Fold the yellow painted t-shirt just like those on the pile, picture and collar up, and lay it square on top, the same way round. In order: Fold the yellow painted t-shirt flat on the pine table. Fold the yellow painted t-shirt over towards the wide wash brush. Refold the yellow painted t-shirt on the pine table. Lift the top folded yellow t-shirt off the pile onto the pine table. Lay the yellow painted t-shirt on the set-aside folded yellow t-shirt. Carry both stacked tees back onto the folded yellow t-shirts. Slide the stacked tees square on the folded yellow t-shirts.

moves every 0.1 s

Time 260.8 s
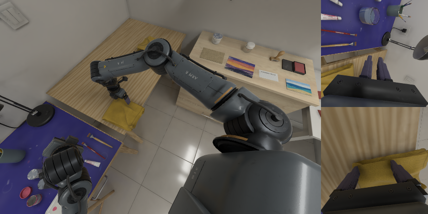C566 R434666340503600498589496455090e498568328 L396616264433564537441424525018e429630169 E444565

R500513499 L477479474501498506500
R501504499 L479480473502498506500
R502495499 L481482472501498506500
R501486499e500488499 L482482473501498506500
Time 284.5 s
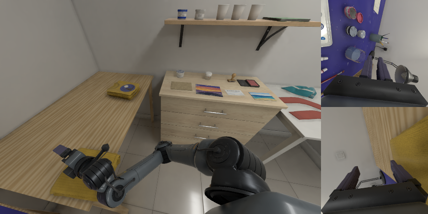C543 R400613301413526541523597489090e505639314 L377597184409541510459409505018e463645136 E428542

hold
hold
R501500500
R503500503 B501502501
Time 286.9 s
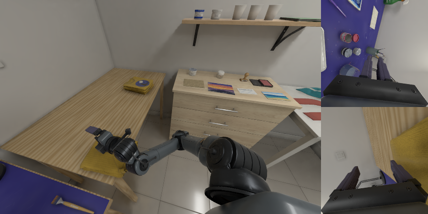C543 R419613323416526547523597487090e530639330 L377597184409541510460409504018e463645135 E428542

hold
hold
hold
hold
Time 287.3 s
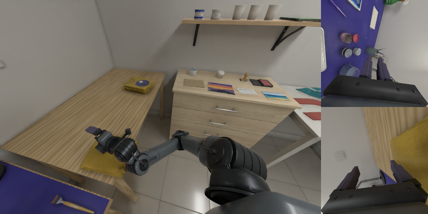C543 R419613323416526547523597487090e530639330 L377597184409541510460409504018e463645135 E428542

R500500501
R500500502 B500501500
R501500503 B499503500
R501500503 B499503501
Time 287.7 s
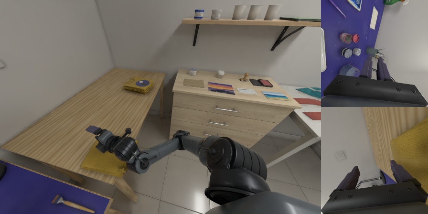C543 R419613324416526547523597487090e531639330 L377597184409541510460409504018e463645136 E428542

R501501503 B499504501
R501500505 B499505500
R501499507 B499505500
R501500507 B499506501
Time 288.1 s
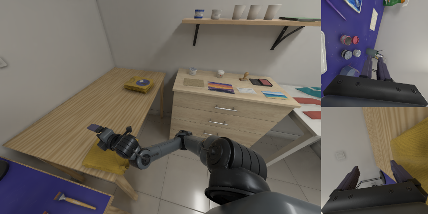C543 R420613327416526547523597487090e534639331 L377597184409541510460409505018e463645136 E428542

R501500507 B498507501
R501500507 B498508501
R502500508 B498508501
R502500510500501500500 B498509501
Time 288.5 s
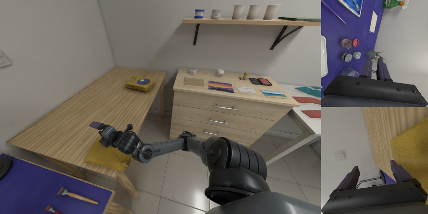C543 R420613331416526547523597487090e539641329 L377597184409541510459409505018e463645136 E428542

R502500512 B497510501
R502500512 B497510501
R502501511 B497511502
R502500513 B497512502
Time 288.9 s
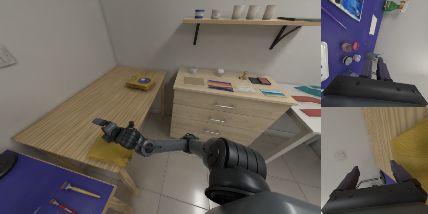C543 R421613336416526548523597487090e542643327 L377597184409541510459409504018e463645136 E428542

R502500514 B497512501
R502500514 B497513501
R503499515500501500500 B497513502
R503500515 B497513502
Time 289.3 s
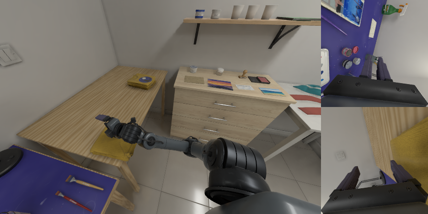C543 R422613342417526549523597487090e545646323 L377597184409541510459409505018e463645136 E428542

R503500516 B497514502
R503500517 B497515502
R503500516 B496515502
R503501517 B496515502
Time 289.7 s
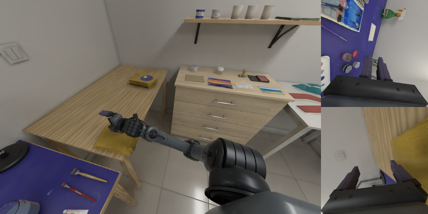C543 R424613350417526549523597487090e545648320 L377597184409541510460409505018e463645137 E428542

R503501518500501500500 B496516502
R503500518 B496516501
R503499518 B496516501
R503500518 B496516502
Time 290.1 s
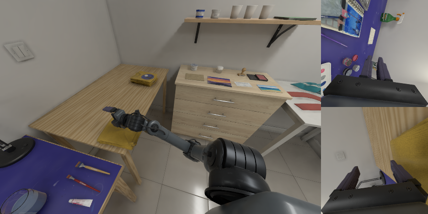C543 R425613358417526549522597487090e545649319 L377597184409541510460409504018e463645137 E428542

R504500518 B496516503
R504500518500501500500 B496516502
R503500519 B496517502
R503499519 B496517502
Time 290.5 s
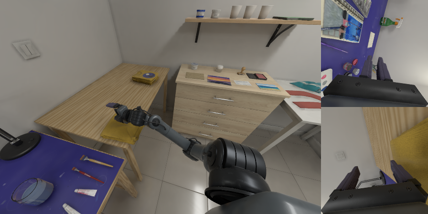C543 R427613366417526550522597487090e545648321 L377597184409541510459409504018e463645137 E428542

R503500518 B496517502
R504500519 B496516502
R504500519500501500500 B496516502
R504499518 B496516502
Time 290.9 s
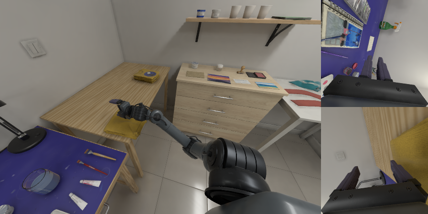C543 R429613373418526550522597487090e545646322 L377597184409541510460409505018e463645136 E428542

R504500518e498498503 B496516502
R503500517 B496516502
R503500517 B496515502
R504500517500501500500 B496515502
